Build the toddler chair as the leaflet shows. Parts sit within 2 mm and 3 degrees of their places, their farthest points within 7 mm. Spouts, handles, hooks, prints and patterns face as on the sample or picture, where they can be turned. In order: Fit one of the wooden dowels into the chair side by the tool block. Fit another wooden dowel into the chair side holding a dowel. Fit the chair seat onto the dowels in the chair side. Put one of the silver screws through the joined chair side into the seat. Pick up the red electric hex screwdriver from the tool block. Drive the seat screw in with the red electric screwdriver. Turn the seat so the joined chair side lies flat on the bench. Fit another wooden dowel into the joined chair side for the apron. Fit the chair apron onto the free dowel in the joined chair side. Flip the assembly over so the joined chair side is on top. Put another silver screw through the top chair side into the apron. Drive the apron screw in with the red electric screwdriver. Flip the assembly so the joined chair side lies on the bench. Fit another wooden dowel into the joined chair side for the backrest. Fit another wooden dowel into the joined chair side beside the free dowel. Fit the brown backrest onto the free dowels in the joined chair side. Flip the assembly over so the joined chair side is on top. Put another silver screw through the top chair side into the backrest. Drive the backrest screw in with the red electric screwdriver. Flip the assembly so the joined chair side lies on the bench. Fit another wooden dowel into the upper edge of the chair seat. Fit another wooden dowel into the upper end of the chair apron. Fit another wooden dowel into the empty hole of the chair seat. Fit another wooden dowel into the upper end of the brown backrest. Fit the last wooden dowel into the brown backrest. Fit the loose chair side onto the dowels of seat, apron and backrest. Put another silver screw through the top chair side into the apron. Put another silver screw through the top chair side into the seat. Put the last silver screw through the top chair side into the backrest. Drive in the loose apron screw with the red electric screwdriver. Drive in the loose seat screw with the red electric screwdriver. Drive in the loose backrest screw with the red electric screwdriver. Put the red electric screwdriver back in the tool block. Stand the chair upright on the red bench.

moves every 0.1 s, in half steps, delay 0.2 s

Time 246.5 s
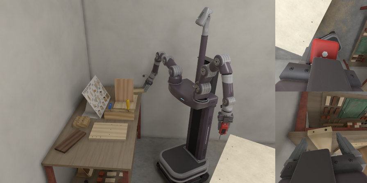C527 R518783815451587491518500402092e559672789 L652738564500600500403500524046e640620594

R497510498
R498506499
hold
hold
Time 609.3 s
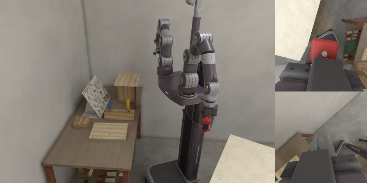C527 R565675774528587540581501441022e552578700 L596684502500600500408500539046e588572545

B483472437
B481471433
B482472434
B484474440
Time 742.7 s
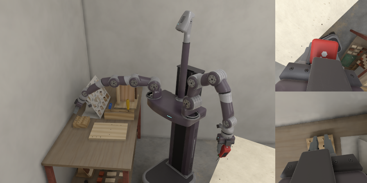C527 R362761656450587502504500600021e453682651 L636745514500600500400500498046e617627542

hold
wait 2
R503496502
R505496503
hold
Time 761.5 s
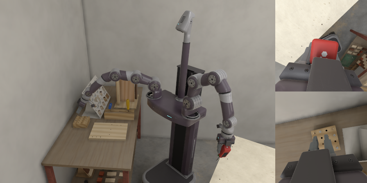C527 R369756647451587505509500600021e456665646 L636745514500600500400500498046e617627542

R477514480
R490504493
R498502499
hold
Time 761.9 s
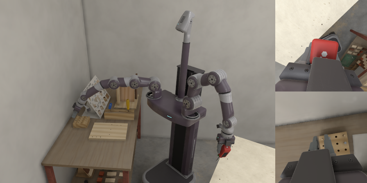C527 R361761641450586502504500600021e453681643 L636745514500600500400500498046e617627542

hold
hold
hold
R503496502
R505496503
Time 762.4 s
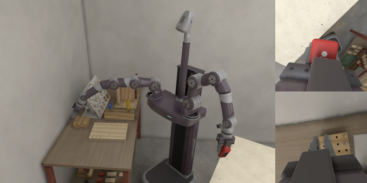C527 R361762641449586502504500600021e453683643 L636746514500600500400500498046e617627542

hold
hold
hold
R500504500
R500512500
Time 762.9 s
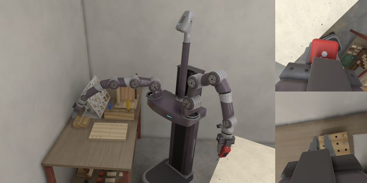C527 R362761641449586502504501600021e453682643 L636746514500600500400500498046e617627542

R500522500501498498500
R497528501
R499534502
R500536500
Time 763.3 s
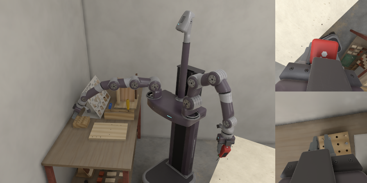C527 R361764641450587502504500600021e453685643 L636746514500600500400500498046e617627542

R500528500
R500520500
R502512501
R502508501
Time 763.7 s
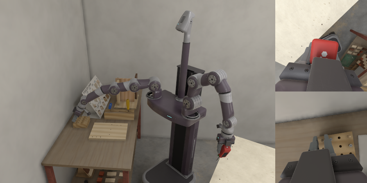C527 R361772641450587502504500600021e453695643 L636746514500600500400500498046e617627542

hold
hold
hold
hold
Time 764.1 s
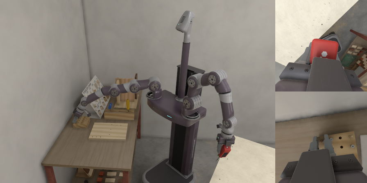C527 R361774641450587502504500600021e454698643 L636746514500600500400500498046e617627542

R502498501500500500479
hold
hold
hold
hold
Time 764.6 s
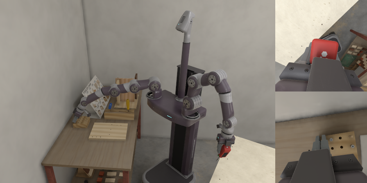C527 R361774641450587502504500600006e454698643 L636746514500600500400500498046e617627542

hold
R502492501
R502482501
R502464501
R502446501
R502422501
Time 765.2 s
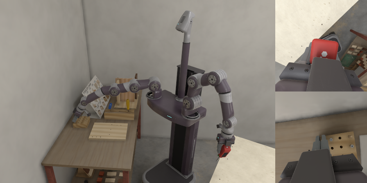C527 R361773641450587502504500600006e453696643 L636746514500600500400500498046e617627542

R502404501
R503394502
R507388504
R511388509500502500500
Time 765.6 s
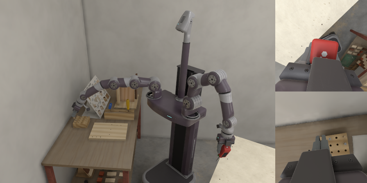C527 R361757641450586502504500600006e453680643 L636746514500600500400500498046e617627542

R516392516501506498500
R526396527499510497500
R536402536498512499500
R547408545500514500500
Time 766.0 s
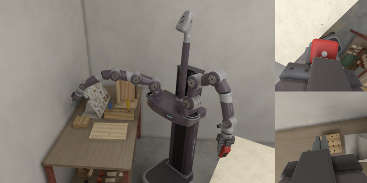C527 R362733642450586503505500600006e457661644 L636746514500600500400500498046e617627542

R554410553501518498500
R557414555501520498500
R559420556499522497500
R563432561499522497500
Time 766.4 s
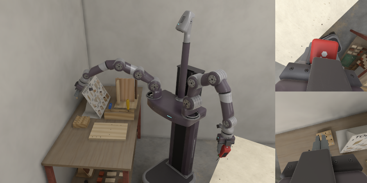C527 R372713651450586508516500599006e466642647 L636746514500600500400500498046e617627542

R568448567501524498500
R574466573501526498500
R579482579501528498500
R581492580501528498500
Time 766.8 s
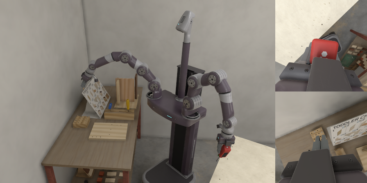C527 R385698664452586516532500595006e479628650 L636746514500600500400500498046e617627542

R583498581499530497500
R584500583498530499500
R587500582501530498500
R587498582501530498500
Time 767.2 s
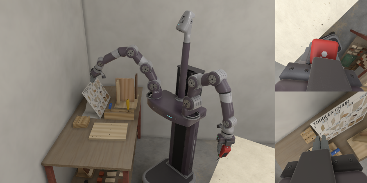C527 R401696679456586524548500588006e490620655 L636746514500600500400500498046e617627542

R587500582501530498500
R584500583501530498500
R584500583501530498500
R586500581501530498500
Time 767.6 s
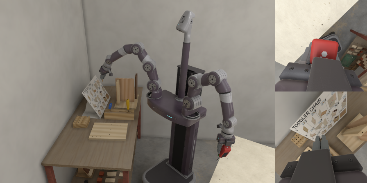C527 R422696698463586534568501574006e501615658 L636746514500600500400500498046e617627542

R586500581501530498500
R587500582501532498500
R587500582501530498500
R586498581501530498500
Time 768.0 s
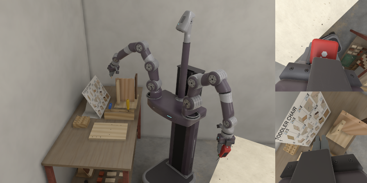C527 R438696713470587540580500559006e509613661 L636746514500600500400500498046e617627542

R587498579501530498500
R587502579501530498500
R587504579501530498500
R587508579501530498500
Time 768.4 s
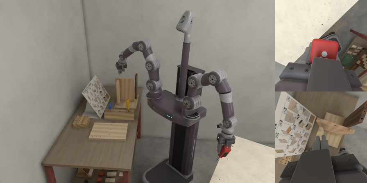C527 R459696732481587546593500538006e514612665 L636746514500600500400500498046e617627542

R585514578501530498500
R583520577501530498500
R581522573501528498500
R569524563501524498500
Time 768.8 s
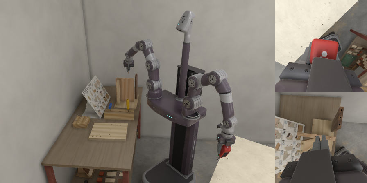C527 R478698749491587549599500517006e516614671 L636746514500600500400500498046e617627542

R554526548501518498500
R535524530503512499500
R518518517502508501500
R507510507
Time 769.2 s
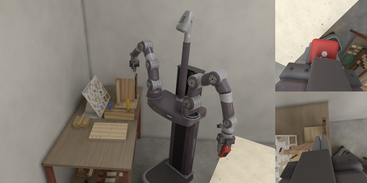C527 R492703761500587549600500501006e517617680 L636746515500600500400500498046e617627542

hold
hold
hold
hold
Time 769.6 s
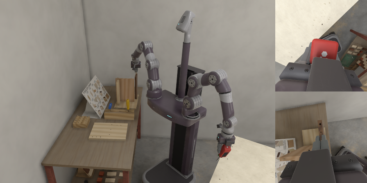C527 R496706765501587550600500497006e517619683 L636746514500600500400500498046e617627542

hold
R495500497
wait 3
R499502502
R499506502
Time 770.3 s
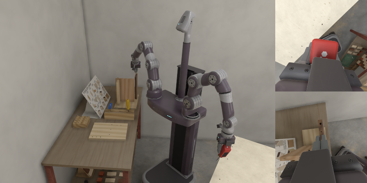C527 R495706764502587550600500497006e517619683 L636746514500600500400500498046e617627542

R497512501498500499500
R496516502497500501500
R498518503
R498518503499500502500
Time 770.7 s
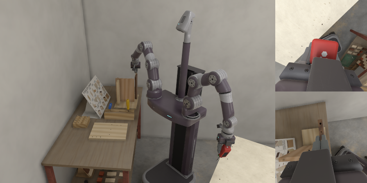C527 R495708765502587549600500497006e517620684 L636746514500600500400500498046e617627542

R498512503499500502500
R499508502
hold
hold
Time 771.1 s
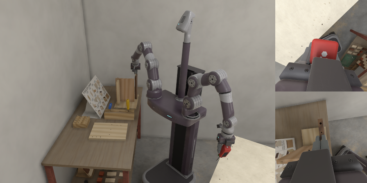C527 R495712766501588548600501497006e516621686 L636745515500600500400500498046e617627542

hold
hold
R499500497
hold
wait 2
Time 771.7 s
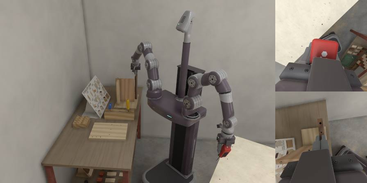C527 R495712766501588548600501497006e516621686 L636745514500600500400500498046e617627542

R498502499
R498504499
R498506499
R498510499497500501500
R498514499
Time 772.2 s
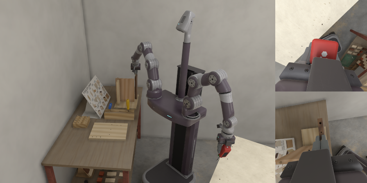C527 R495713766501588548600501497006e516622686 L636746514500600500400500498046e617627542

R498520499498500499500
hold
R498522499
hold
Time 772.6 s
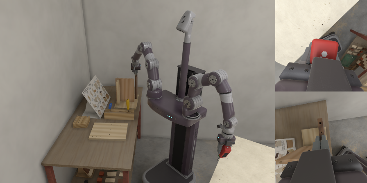C527 R495713765500587549600502497006e516622687 L637746514500600500400500498046e617627542

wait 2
R499518502
R499514502
R497508501
R497504501
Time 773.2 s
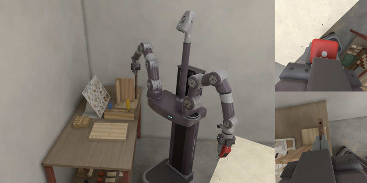C527 R495713765500587549600501497006e516622687 L637746514500600500400500498046e617627542

R497498501
R498496499
R500494500
hold
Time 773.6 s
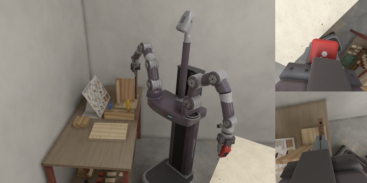C527 R495712766501588547600501497006e516622686 L636746514500600500400500498046e617627542

hold
hold
R498500499497500501500
hold
R498500499497500501500
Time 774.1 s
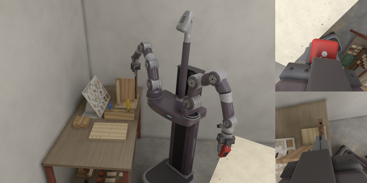C527 R495712766501588547600501497006e516621686 L636745514500600500400500498046e617627542

R498500499494500501500
R498502499
R498502499497500501500
hold
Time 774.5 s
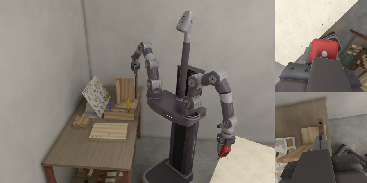C527 R495712766500589545600502496006e516622687 L636745514500600500400500498046e617627542

hold
R500500500
R500502500
R500506500
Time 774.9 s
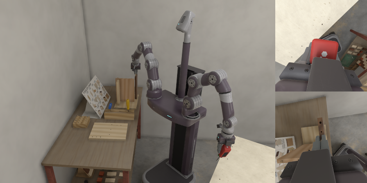C527 R495712766500590544600502496006e516622688 L636745514500600500400500498046e617627542

R500510500
R500514500
R500520500
R499522502
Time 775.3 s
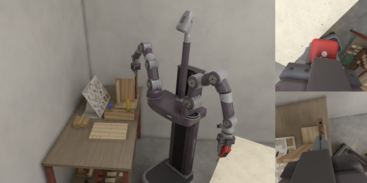C527 R495713766500590544600502497006e516622688 L636746514500600500400500498046e617627542

hold
R499524502
hold
hold
R499522502
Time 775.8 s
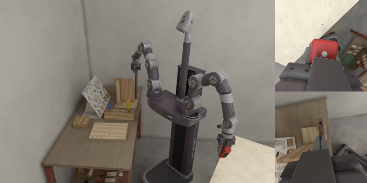C527 R495713766499589545600503497006e516622688 L637746514500600501400500498046e617627542

R499520502
R499514502 L498494503
R500510500
R500504500
R498500499
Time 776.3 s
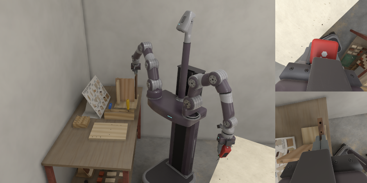C527 R495713766499590544600502497006e516622688 L637746514500600500400500498046e617627542

R498496499498500499500
hold
R500496500
hold
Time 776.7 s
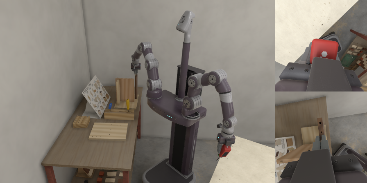C527 R495712766500590543600502496006e516622688 L636745515500600500400500498046e617627542

hold
hold
hold
R498500499497500501500
hold
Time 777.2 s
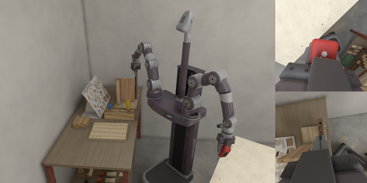C527 R495712766500590543600502496006e516622688 L636745515500600500400500498046e617627542

R499502497497500501500
R499502497497500501500
hold
hold
